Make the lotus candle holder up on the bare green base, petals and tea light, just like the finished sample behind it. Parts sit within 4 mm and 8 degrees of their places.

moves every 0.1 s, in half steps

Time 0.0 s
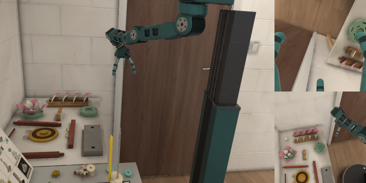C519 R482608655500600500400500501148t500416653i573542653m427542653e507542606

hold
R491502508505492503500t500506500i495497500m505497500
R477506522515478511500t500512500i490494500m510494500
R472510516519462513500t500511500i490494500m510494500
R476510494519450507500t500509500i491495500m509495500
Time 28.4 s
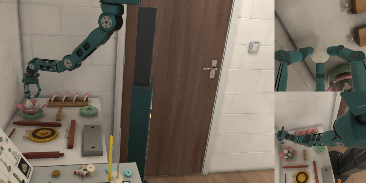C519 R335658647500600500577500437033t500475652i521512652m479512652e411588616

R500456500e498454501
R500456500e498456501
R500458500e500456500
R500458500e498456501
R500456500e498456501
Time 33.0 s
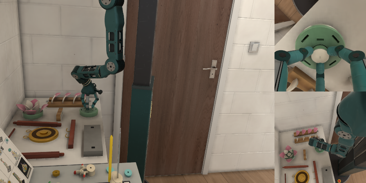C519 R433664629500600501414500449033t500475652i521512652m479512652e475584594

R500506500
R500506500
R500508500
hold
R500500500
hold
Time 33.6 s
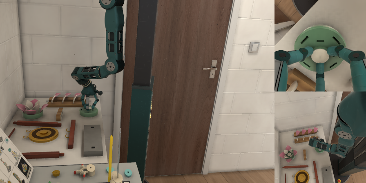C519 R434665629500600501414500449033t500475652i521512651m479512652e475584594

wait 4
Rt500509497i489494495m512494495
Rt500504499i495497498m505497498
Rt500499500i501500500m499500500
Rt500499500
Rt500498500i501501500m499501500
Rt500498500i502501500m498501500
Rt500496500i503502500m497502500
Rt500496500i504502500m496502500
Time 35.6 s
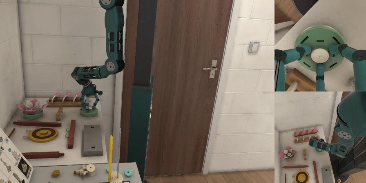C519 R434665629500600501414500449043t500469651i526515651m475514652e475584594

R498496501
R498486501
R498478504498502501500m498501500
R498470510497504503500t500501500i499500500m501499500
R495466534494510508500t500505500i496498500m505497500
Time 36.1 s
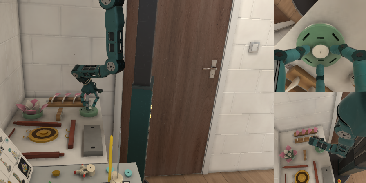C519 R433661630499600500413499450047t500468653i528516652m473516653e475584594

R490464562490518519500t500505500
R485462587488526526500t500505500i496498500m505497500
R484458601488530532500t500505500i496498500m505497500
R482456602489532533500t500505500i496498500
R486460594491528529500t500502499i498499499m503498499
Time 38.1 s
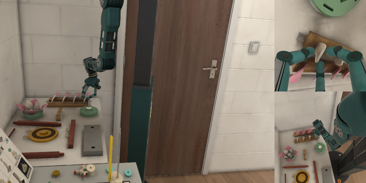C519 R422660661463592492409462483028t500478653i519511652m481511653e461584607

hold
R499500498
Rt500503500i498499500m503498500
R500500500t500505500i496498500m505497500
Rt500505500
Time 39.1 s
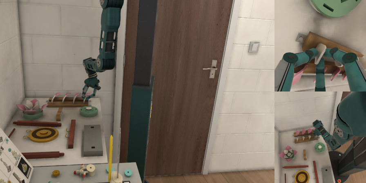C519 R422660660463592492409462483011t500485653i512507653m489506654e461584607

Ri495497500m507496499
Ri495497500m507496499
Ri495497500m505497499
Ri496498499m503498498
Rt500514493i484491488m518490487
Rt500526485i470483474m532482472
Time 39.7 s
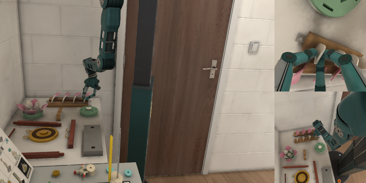C519 R421660660463592492409462483003t500485652i507504653m494503653e461584607

Rt500533477i463479461m539478459
hold
Ri465480463
hold
hold
R500490500
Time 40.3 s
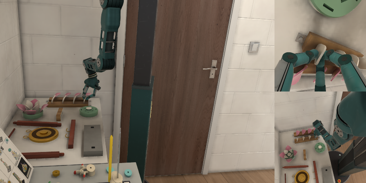C519 R421661660463592492409462483000t500487651i505503651m495503652e461584608

R502480499
R505470496500496500500
R508464491499488498500
R520470475500470497500
R533478456502450499500
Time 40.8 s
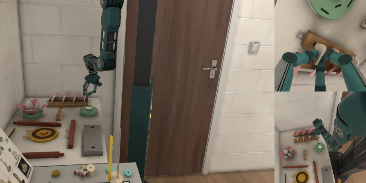C519 R424653658465593489411463473000t500487651i505503651m495503652e463584604

R546482440502434499500
R549480434502426499500
R549482434502426499500
R544484441502432499500
R530488458500452500500
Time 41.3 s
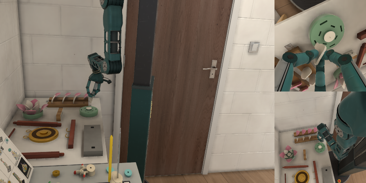C519 R436649641479594472443465425000t500487651i505503651m495503652e473584588

R517494477500474500500
R508498491500490500500
hold
hold
R499506498
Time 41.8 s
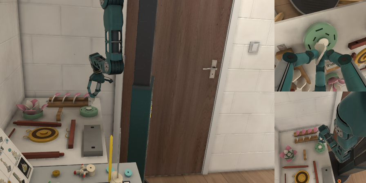C519 R439648638482594469453465419000t500487651i505503651m495503652e475583585

R497514497
R499522496498498501500
R499526496500498503500
R499524498
R500518500
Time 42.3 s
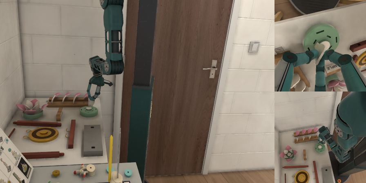C519 R438653637481593469454464419000t500487651i505503651m495503652e475583585

R500510500
hold
hold
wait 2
R500502500
R500506500
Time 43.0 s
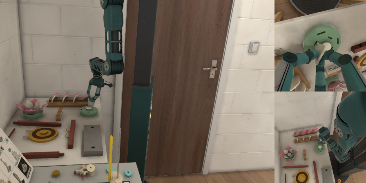C519 R438655637481593469454464419000t500487651i505503651m495503652e475583585

R500508500
R500510500
R500510500502500499500
R500510500
R500510500
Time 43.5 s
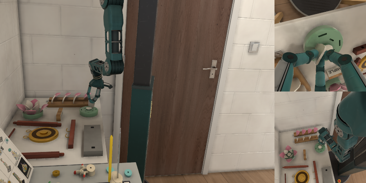C519 R438657637482594469454465419000t500487651i505503651m495503652e475583585

R500510500
R500510500
R500508500
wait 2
R500500500
hold
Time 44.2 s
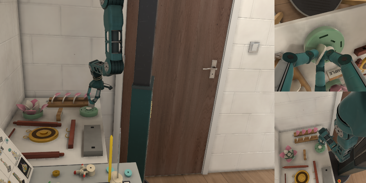C519 R438659637482594470454465419000t500487651i505503651m495503652e475584586

hold
hold
R500500500
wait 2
Rm537479460
Rt500530479i467481465m535480462
Rt500522487i477487478m525486476
Rt500506496i498499494m503498493
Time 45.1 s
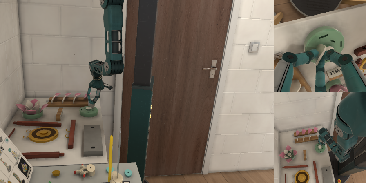C519 R438659637482594470454465419000t500487651i505503651m495503652e475584586

Rt500496501i512507502m488507501
Rt500495501i513507503m486508502
Rt500496501i512507504m487508503
Rm493504502
Ri501501500m499500500
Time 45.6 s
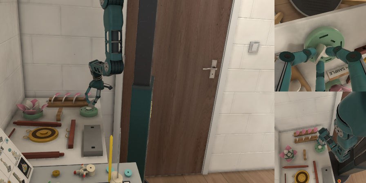C519 R438659637482594470454465419024t500482652i518511653m482511653e475584586

Rt500501500i499499500m502499500
Rt500501500i498499500
Ri498499500m502499500
R500498500
R503494503
R504486507
R506470513i499500500m501499500
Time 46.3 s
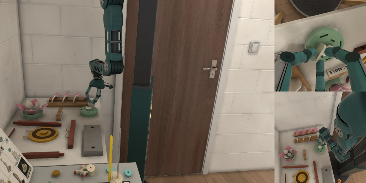C519 R439657638482594470454465419021t500482652i517510652m483510653e474584586

R504456520500504500500t500496500i502501500m498501500
R494458526499514498500t500495500i503502500m497502500
R474468531495526497500
R448482537493542495500
R424494544492556494500
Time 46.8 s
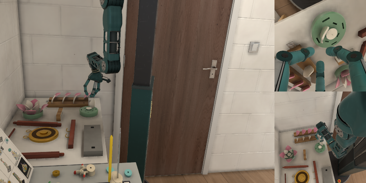C519 R434648645478593471439464430028t500478652i519511653m481511653e470585593

R413498549489564494500
R413498549488566495500
R420496542489560496500
R434498533492550499500
R456506522494534500500
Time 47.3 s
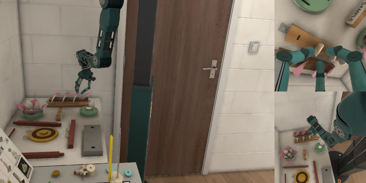C519 R411648657467592478410462479028t500477652i520511653m480511653e455583613

R474514512497518500500
R484516503
R492514499
hold
hold
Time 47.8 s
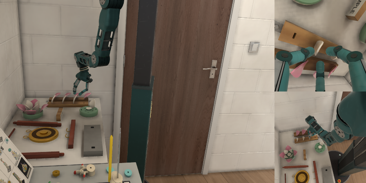C519 R408651658466592479409462483028t500477652i520511653m480511653e452581616

R500502500
R496512498
R490522498
R487532498
R487536498
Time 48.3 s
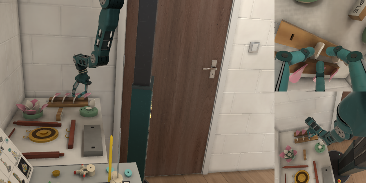C519 R406657657466592479409462483028t500477652i520511653m480511653e451581617

R487530498
R490520498
R496510498
hold
hold
Rt500505500i496497500m505497500
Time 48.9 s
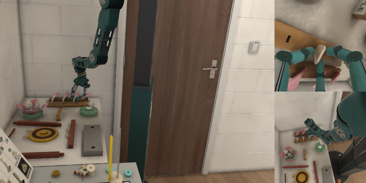C519 R404660657466592479409462483028t500478652i519511653m481511653e449580619

hold
Rt500505500i495497500m505497500
Rt500505500i495497500m505497500
Rt500505500i495497500m505497500
Rt500505500i495497500m505497500
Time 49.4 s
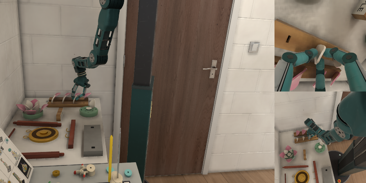C519 R404660657466592479409462483012t500485653i512507653m488507653e449580619

Rt500500499i495497500m506497500
Rt500499499i494497499m506496499
R500502500i494496499m507496499
Rt500501499i498499498m503498498
Rt500514494i484491489m517490488
Rt500526485i471483474m530482473
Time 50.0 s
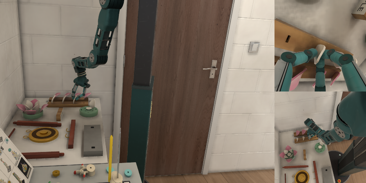C519 R404661657466592479409462483003t500485652i507504652m494504652e449580619

Rt500533477i464479462m537478460
Rt500531478i465480464m536479462
hold
hold
R501488502
R503478500
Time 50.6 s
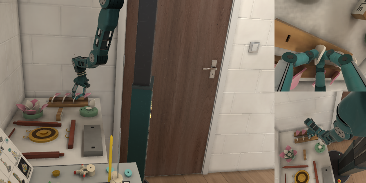C519 R404659657466592479409462483000t500487651i505503650m495503651e449580619

R506470495500502500500
R514464488501508502500
R535464470501518502500
R558468448501530502500
R579470429503540503500
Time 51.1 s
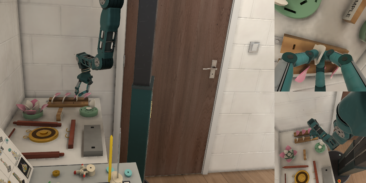C519 R413650650462592487408461498000t500487651i505503650m495503651e458584608

R590468420504548505500
R593466415503550503500
R591464416503550503500
R585468421503546503500
R575472430501540502500
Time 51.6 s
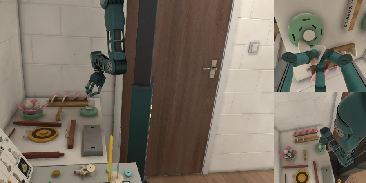C519 R437641629458590508416458535000t500487651i505503650m495503651e480581578

R553480452500530500500
R529488472500516500500
R512496490500506500500
hold
hold
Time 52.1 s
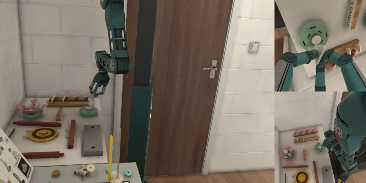C519 R442639624459590512420458544000t500487651i505503650m495503651e484577567

hold
R500510500497500500500
R500522500496502498500
R497542503493502498500
R495556504492502497500
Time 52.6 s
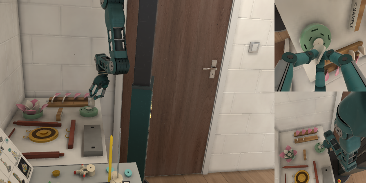C519 R442646624460591509420461546000t500487651i505503650m495503651e483578569

R497554503492502497500
R498542501
R500528500497500500500
R502516499
R502508499
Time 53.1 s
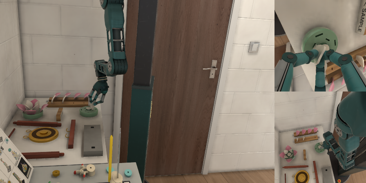C519 R442654625461592506420463548000t500487651i505503650m495503651e480580573

hold
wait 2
R500500500
hold
R500504500
R500508500
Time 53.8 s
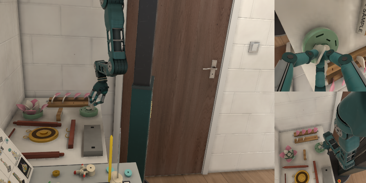C519 R442655625461592506420463548000t500487651i505503650m495503651e480580573

R498510501
R498510501
R500510500
R500510500
R500510500
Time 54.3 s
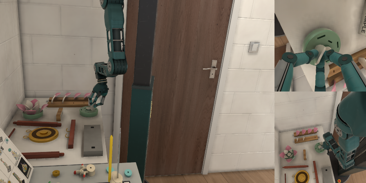C519 R442658625461592506420463548000t500487651i505503650m495503651e480580573

R500510500
R500508500
hold
hold
R500500500
hold
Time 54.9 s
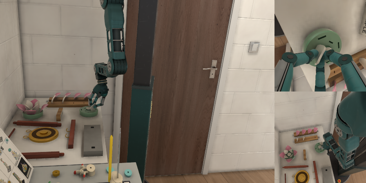C519 R442659625461592506420463548000t500487651i505503650m495503651e480580574

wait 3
R500500500
hold
Ri467481465m535480463
Rt500530479i468481466m533481464
Rt500521487i478487479m523487477
Rt500506496i498499495m503499494
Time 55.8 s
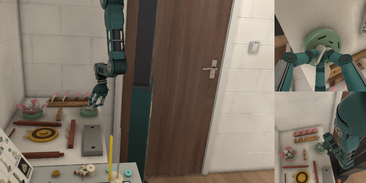C519 R442659625461592506420463548000t500487651i505503650m495503651e480580574

Rt500496501i512507502m488507501
Rt500495502i513508503m487508503
Rt500496502i513507504m487507504
Ri506504502m493504502
Ri501501501m499500501
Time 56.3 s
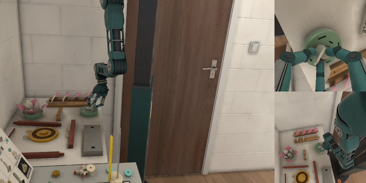C519 R442659625461592506420463548025t500482653i519511652m481511653e480580574

Rt500500499i499499500m502499500
Ri498499500
Rt500501500i498499500
Rm501499500
R503494497
R506486495m501499500
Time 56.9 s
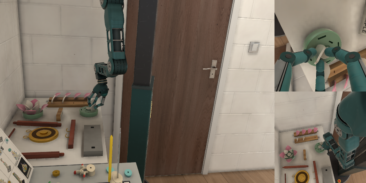C519 R442658624461592506420463548021t500482653i517510653m483510653e480580573

R512470492
R513458494t500496500i502501500m498501500
R500458500502496499500t500495500i503502500m497502500
R479468513506488498500
R448482534507480496500
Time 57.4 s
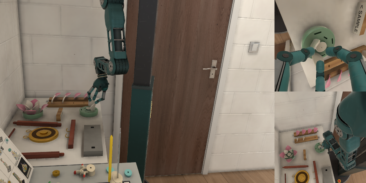C519 R441649625462592507417463542028t500478653i519511653m481511653e482579572

R421494549510474497500
R400498562514468498500
R388502570516466500500t500506499
R386504569514466501500t500508498
R387502565514466501500t500509498
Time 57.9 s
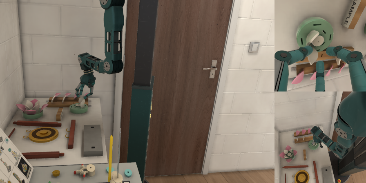C519 R420648638464593506408463516031t500473654i520511653m481511653e472584593

R392500564515468503500
R403498559515468503500t500500499
R417498550513472502500t500498500
R430500542510476502500
R453506528507486502500
